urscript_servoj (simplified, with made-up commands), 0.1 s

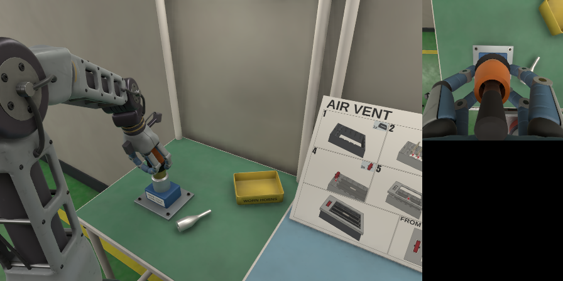R joints -29 -2 125 -8 46 122, 692 181 148, 22 1 -98, 5 -100 0, 51, tips 19 -33 146, 18 34 147, -18 6 138, -18 -6 138. Torso joints 216. Camera 241 -374 684, 66 50 -55, 57 -82 -6
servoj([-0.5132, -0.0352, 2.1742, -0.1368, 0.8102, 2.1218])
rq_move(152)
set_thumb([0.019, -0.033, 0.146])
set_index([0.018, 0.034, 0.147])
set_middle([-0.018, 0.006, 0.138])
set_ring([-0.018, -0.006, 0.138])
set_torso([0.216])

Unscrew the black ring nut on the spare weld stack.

servoj([-0.4396, -0.0512, 2.1914, -0.0040, 0.7811, 1.5821])
rq_move(181)
set_thumb([0.019, -0.007, 0.139])
set_index([0.018, -0.002, 0.135])
set_middle([-0.018, -0.001, 0.137])
set_ring([-0.018, 0.001, 0.137])
